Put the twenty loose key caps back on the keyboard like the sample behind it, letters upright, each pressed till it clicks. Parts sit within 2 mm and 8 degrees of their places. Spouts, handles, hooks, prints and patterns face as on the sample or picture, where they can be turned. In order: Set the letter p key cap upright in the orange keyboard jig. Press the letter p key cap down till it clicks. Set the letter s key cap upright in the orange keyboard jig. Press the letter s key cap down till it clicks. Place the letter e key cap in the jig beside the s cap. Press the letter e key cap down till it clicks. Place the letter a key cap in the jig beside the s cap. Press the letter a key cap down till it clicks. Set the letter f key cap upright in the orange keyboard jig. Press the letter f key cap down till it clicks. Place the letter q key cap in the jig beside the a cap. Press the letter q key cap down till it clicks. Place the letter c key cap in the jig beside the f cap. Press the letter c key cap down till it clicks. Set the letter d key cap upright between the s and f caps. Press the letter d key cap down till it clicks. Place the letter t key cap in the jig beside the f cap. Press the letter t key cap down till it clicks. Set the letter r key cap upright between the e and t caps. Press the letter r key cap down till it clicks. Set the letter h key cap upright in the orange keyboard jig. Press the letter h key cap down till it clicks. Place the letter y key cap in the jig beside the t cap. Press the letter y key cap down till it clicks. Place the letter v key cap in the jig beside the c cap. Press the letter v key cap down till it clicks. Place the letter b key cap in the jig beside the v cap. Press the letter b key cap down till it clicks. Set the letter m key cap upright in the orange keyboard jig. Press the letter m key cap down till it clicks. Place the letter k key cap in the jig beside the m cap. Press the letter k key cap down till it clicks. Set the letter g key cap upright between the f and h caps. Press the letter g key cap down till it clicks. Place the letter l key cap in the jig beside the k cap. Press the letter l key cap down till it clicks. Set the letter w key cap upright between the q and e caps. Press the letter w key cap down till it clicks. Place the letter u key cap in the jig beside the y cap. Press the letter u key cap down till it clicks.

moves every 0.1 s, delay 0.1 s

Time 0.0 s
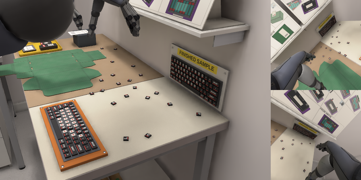C528 R484540418500600500597500523096t515488623i521606624m504606625r487607622l472604602e468508333 L430558499500600500403500477096t515512623i521394624m504394625r487393622l472396602e350563516

hold
Lm500502500
Li498500500m500519499r500511501l500502501
Li496500500m500544485r500542494l502524507
Li495500500m502556462r502564467l506554496
Lm502543456r503553448l507562468
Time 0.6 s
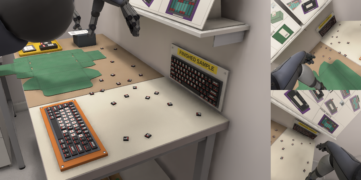C528 R484540418500600500597500523096t515488623i521606624m504606625r487607622l472604602e468508333 L430558499500600500403500477087t515512623i518395624m504426618r487421621l473409608e350563516

Li498500500m502519467r502525453l504539454
Lr501504475l501512464
Lm500501494l501500485
Lm500500496r500499497l501500497
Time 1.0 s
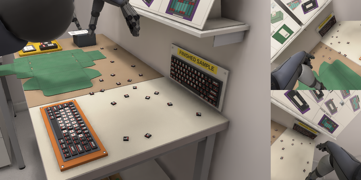C528 R484540418500600500597500523096t515488623i521606624m504606625r487607622l472604602e468508333 L430558499500600500403500477072t515512623i516395624m506456578r490460568l478461564e350563516

R500497500 L500497500r500500498l501501497
R500491500e500491500 L500491500l500499497e500491500
R500483500e500482500 L500483500l500500498e500483500
R499476499e500477500 L500476500l500500498e500476501
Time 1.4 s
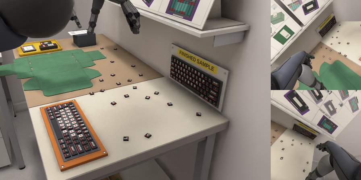C528 R485537418500600500597500523096t515488623i521606624m504606625r487607622l472604602e468507333 L430555499500600500403500477072t515512623i516395624m506456575r490460566l479461561e350561516

R499474499e499477500 L499473499e501474502
R500476500e500479500 L500476499e501477501
R500478500e500479500 L500479500e500479500
R500480500e500479500 L500481500e499480499
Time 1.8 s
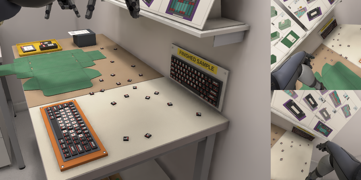C528 R484528418500600500597500523096t515488623i521606624m504606625r487607622l472604602e467497333 L430546499500600500403500477072t515512623i516395624m506456575r490460566l478461559e351551517

R500480500e500479500 L500480500e500480499
R500484500e501481499 L500483500e500483498
R500490500e501487499 L500490500e499490498
hold
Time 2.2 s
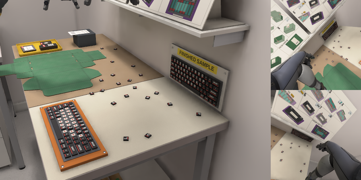C528 R484519418500600500597500523096t515488623i521606624m504606625r487607622l472604602e468488333 L430537499500600500403500477072t515512623i516395624m506456575r490460566l478461559e350542516

hold
R500500500
hold
hold
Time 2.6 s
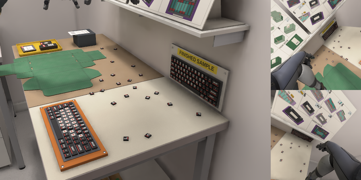C528 R484519418500600500597500523096t515488623i521606624m504606625r487607622l472604602e468487333 L430537499500600500403500477072t515512623i516395624m506456575r490460566l478461559e350542516

B500500497
B500500489
B500500476
R501500498 B500500464
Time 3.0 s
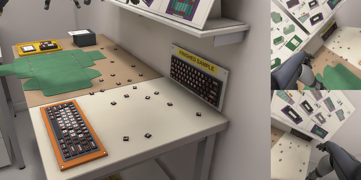C528 R485519416500600500598500521096t515488623i521606624m504606625r487607622l472604602e467487332 L432537498500600500402500479072t515512623i516395624m506456575r490460566l478461559e352542516

L501499498 B500500453
R501500497 L501499497 B500500444
L501499498 B500500436
B500500430
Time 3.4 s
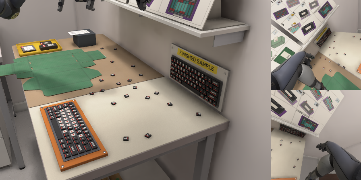C528 R489519397500600500600500506096t515488623i521606624m504606625r487607622l472604602e460487318 L449537486500600500400500494072t515512623i516395624m506456575r490460566l478461559e369541516

R500499499 B500500425
L500500499 B500500422
B500500420
R499500499 B500500420
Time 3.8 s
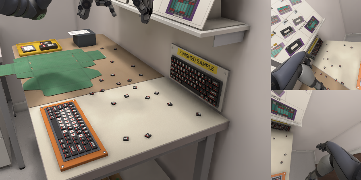C528 R490519368500600500599500484096t515488623i521606624m504606625r487607622l472604602e444487298 L470537464500600500401500516072t515512623i516395624m506456575r490460566l478461559e399541511

B500500422
B500500426
B500500432
B500500440
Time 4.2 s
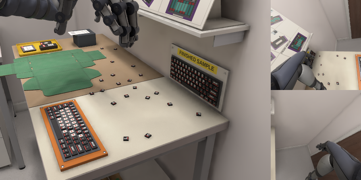C528 R483519338500600500593500462096t515488623i521606624m504606625r487607622l472604602e423487280 L486537436500600500407500538072t515512623i516395624m506456575r490460566l478461559e428541499

B500500449
B500500458
R500500502 L499500502 B500500469
B500500480
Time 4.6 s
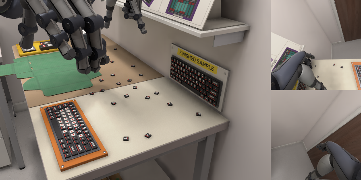C528 R476519321500600500586500449096t515488623i521606624m504606625r487607622l472604602e406487272 L493537418500600500414500551072t515512623i516395624m506456575r490460566l478461559e446541487

hold
R501499502 L500500502
hold
hold
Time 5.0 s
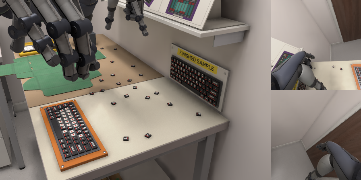C528 R475519319500600500585500447096t515488623i521606624m504606625r487607622l472604602e403487271 L494537415500600500415500553072t515512623i516395624m506456575r490460566l478461559e449542483

hold
hold
L504507501500494500500t500496501i500504501
L510516503499486500500t500488501i499511501
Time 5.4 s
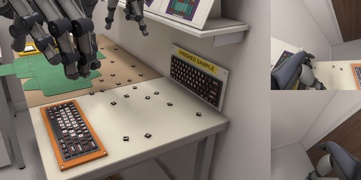C528 R475519319500600500585500447096t515488623i521606624m504606625r487607622l472604602e403487271 L494537415500600500415500553072t515512623i516395624m506456575r490460566l478461559e449542483

L517528504498476501500t500489501i500512501
L522536505498468501500t500488499i500514495
L526542506498462500500t500490494i500513488
L527545506497460499500t500488487i501513483
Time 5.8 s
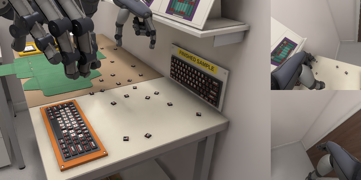C528 R475519319500600500585500447096t515488623i521606624m504606625r487607622l472604602e403487271 L500548417499600498403499523052t515500624i515409625m506456575r490460566l478461559e447545483

L528546506497459499500t501488484i501511487
L528546506497458499500t501490487i501510493
L529546507497458498500t501487493i501510498
L528547506498458498500i501505500
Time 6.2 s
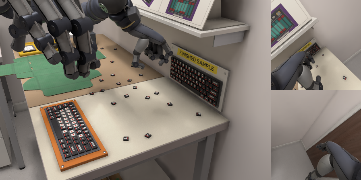C528 R475519319500600500585500447096t515488623i521606624m504606625r487607622l472604602e403487271 L512567419502600493407499464029t517485609i516425608m506456575r490460566l478461559e450544482

L527546505498459498500t500496499i500504500
L526544504498461497500
L523539504499465497500t500501500
L520534503499470498500t500499500
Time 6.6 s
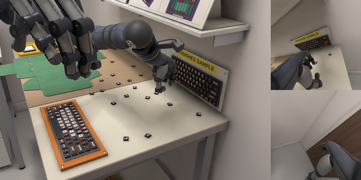C528 R475519319500600500585500447096t515488623i521606624m504606625r487607622l472604602e403487271 L525589422510599493448500414018t517477606i517432607m506456575r490460566l478461559e457558467

L518526503500479499500t500501500
L519521504500487499500t500498499i500503499m500500499r500499499
L524518505500494499500t500498500i500500501r500499500
L528519506i500502500
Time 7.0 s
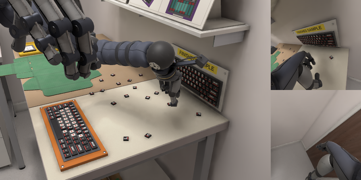C528 R475519319500600500585500447096t515488623i521606624m504606625r487607622l472604602e403487271 L534600424513599496474500403017t517476606i517433607m506456574r490460566l478461559e460565454

L529518506i500499501m500500501r500500501
L528516506i500499500
L525514505i500499500
L522512505
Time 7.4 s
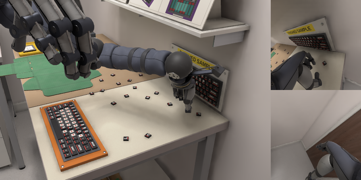C528 R475519319500600500585500447096t515488623i521606624m504606625r487607622l472604602e403487271 L546607427513599497474500403015t517474606i517432608m506456574r490460566l478461559e464565447

L517509503
L512507502
L506504501
hold
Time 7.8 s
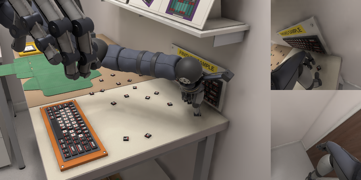C528 R475519319500600500585500447096t515488623i521606624m504606625r487607622l472604602e403487271 L552611428513599496474500403015t517474606i517432608m506456575r490460566l478461559e467564442

hold
hold
L502507504500496500500
L504513507500493500500
L503514505
